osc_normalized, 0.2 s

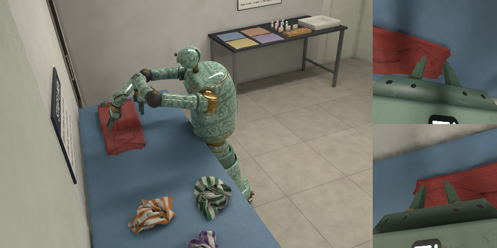R 693 -11 947, 50 6 -86, 13 -99 0, 44. L 473 -20 1011, 9 2 -100, -12 99 1, 42. Base. Camera 465 1847 1986, -12 -85 -51, -98 20 -9

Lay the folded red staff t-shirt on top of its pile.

[0.027, 0.080, -0.100, 0.003, -0.049, 0.000, 0.20, 0.034, 0.065, -0.198, 0.012, -0.130, 0.000, 0.23, 0.000, 0.000, 0.000]
